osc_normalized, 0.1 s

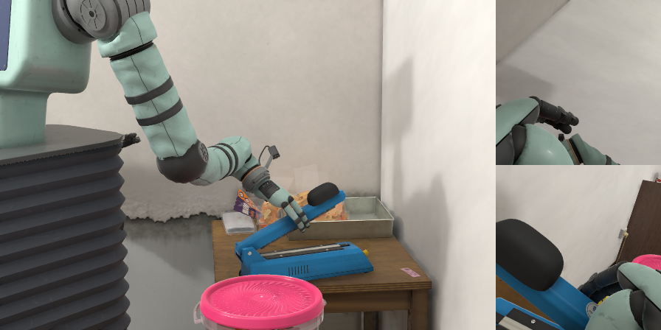R 487 -312 123, 50 -28 -82, -49 -87 0, 35, tips 13 17 104, 18 64 105, 4 65 106. L 337 107 265, -45 -88 18, -85 36 -38, 81, tips 13 10 103, 18 -89 104, 3 -89 105. Camera -807 -1321 597, 73 65 -21, 66 -75 -2

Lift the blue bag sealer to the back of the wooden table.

[0.006, -0.005, -0.014, 0.000, 0.000, 0.000, 0.19, 0.000, 0.000, 0.000, 0.000, 0.000, 0.000, 0.000, -0.007, 0.001, 0.000, 0.000, 0.000, 0.000, 0.000, 0.000, -1.00, 0.000, 0.000, 0.000, 0.000, 0.000, 0.000, 0.000, 0.000, 0.000]
